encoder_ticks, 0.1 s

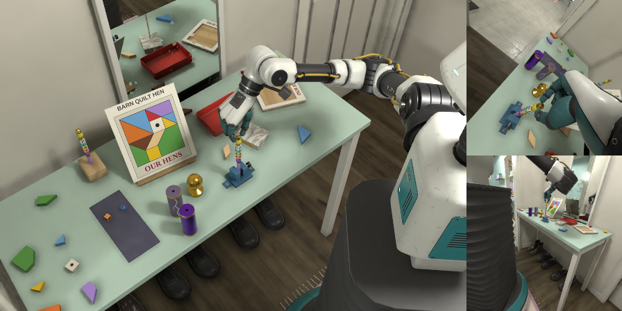R joints 5 58 116 77 -73 -23, 432 -329 1001, 0 0 -100, 69 73 0, 8, tips 15 30 124, 16 62 126, 6 44 72, -10 41 64, -22 40 57. Torso joints 406. Base. Camera 353 547 2019, 7 -62 -78, -100 -8 -2
2110,2709,3371,2929,1212,1784,8,15,30,124,16,62,126,6,44,72,-10,41,64,-22,40,57,406,0,0,2048

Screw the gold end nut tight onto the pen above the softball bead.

2110,2709,3371,2929,1212,1784,4,4,34,124,26,58,126,6,44,72,-10,41,63,-22,40,58,406,0,0,2048
